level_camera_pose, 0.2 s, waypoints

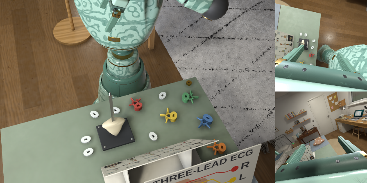R -574 606 914, 15 13 -98, -98 17 -12, 110. L -111 675 842, -44 90 -2, -21 -8 97, 110. Base. Camera 1218, 0 80 60, 100 0 0
R357652478515513402402517488110 L472669461456590498479492597110 B500500500

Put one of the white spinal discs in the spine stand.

R357651478
